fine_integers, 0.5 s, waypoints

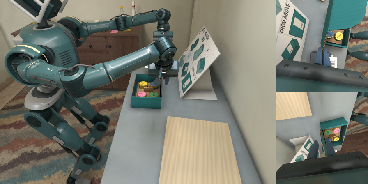R 594 -170 199, -2 44 -90, -100 -2 1, 24. L 592 151 180, 0 -45 -90, -100 0 -1, 2. Base. Camera 586 -851 632, -12 80 -58, 99 12 -4
59389,-17036,19886,-19937,19483,4742,2434,59185,15129,17967,19614,-19713,4679,175,0,0,0

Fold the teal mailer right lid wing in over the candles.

59386,-16145,17971,-19971,19491,4829,0,59176,15122,17950,19713,-19632,4684,31,1,-16,-1
